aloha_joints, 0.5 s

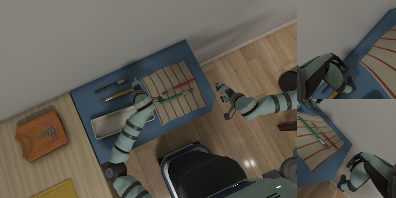R joints 79 80 -77 137 63 -84 113, 466 -211 862, 5 0 -100, 100 0 5, 15, tips 14 20 90, 14 59 91, 5 36 62. L joints 66 39 -45 90 56 -90 81, 654 130 850, 11 0 -99, -99 0 -11, 18, tips 13 -18 90, 14 -61 92, 5 -36 62. Torso joints 176. Base. Camera 425 177 1845, 16 -7 -99, -41 -91 0
[1.151, 0.677, -0.778, 1.570, 0.971, -1.566, 1.411, 0.23, 0.013, -0.018, 0.090, 0.014, -0.061, 0.092, 0.005, -0.036, 0.062, 1.375, 1.389, -1.352, 2.396, 1.106, -1.462, 1.979, 0.19, 0.014, 0.020, 0.090, 0.014, 0.059, 0.091, 0.005, 0.036, 0.062, 0.176, 0.000, 0.000, 0.000]

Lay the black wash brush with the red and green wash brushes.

[1.156, 0.760, -0.731, 1.295, 0.974, -1.221, 1.040, 0.23, 0.013, -0.018, 0.090, 0.014, -0.061, 0.091, 0.005, -0.037, 0.062, 1.373, 1.388, -1.353, 2.395, 1.104, -1.461, 1.979, 0.19, 0.014, 0.020, 0.090, 0.014, 0.059, 0.091, 0.005, 0.036, 0.062, 0.177, 0.000, 0.000, 0.000]
